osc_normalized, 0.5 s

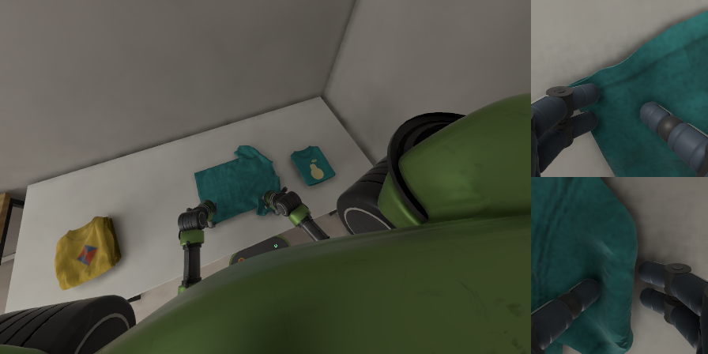R 301 -147 19, 2 1 -100, -91 -42 -3, 29, tips 0 -24 145, 12 23 147, -12 23 147. L 361 134 19, -3 2 -100, 87 -49 -4, 31, tips 0 25 145, 12 -24 146, -12 -24 146. Base. Camera 87 -24 881, 40 -17 -90, -39 -92 0

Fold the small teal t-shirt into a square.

[0.023, 0.014, -0.001, 0.002, -0.003, -0.001, 0.69, 0.000, 0.031, -0.003, 0.000, -0.033, -0.001, 0.000, -0.029, -0.001, 0.024, -0.017, 0.001, 0.000, 0.000, 0.000, 0.64, 0.000, -0.029, 0.002, 0.000, 0.033, -0.001, 0.000, 0.027, -0.001, 0.000, 0.000, 0.000]
